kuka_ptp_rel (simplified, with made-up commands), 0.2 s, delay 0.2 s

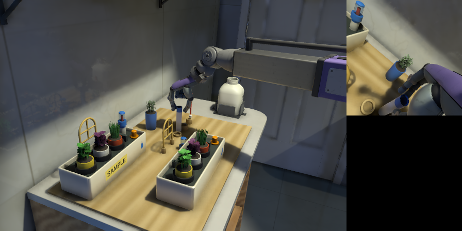R joints 5 87 226 16 -53 -27, 857 -12 105, 0 0 -100, 96 28 0, 29, tips 15 25 122, 24 69 123, 6 68 123, -8 31 77, -18 32 69. Torso joints 645. Camera 230 766 519, 59 -70 -41, -75 -66 3

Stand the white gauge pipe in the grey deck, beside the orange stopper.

GRIP(18.6)
SET_thumb({thumb_x -0.1, thumb_y 4.8, thumb_z 0.1})
SET_index({index_x 0.0, index_y -3.8, index_z 0.0})
SET_middle({middle_x 0.0, middle_y -4.3, middle_z 0.1})
